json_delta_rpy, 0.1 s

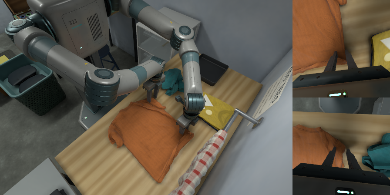R 480 94 816, 0 -7 -100, 9 99 -7, 44. L 739 58 802, 4 0 -100, 8 100 0, 33. Base. Camera 825 -340 1608, -39 43 -82, 74 67 0

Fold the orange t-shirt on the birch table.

{"right": {"position": {"x": 0.1, "y": 0.0, "z": -1.1}}, "left": {"position": {"x": 0.3, "y": 0.2, "z": -1.2}}}
